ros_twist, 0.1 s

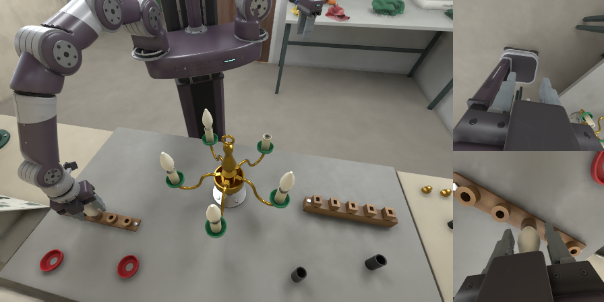R 438 -495 53, -2 1 -100, 19 -98 -1, 53. L 73 411 330, 0 0 -100, 100 -5 0, 42. Base. Camera 846 -160 670, -62 18 -76, 31 95 -3

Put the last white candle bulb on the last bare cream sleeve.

right_twist: {linear: {x: 0.000, y: 0.000, z: 0.000}, angular: {x: 0.00, y: 0.00, z: 0.00}}
right_gripper: {position: 0.013}
left_twist: {linear: {x: 0.000, y: 0.000, z: 0.000}, angular: {x: 0.00, y: 0.00, z: 0.00}}
left_gripper: {position: 0.042}
cmd_vel: {linear: {x: 0.000, y: 0.000}, angular: {z: 0.00}}
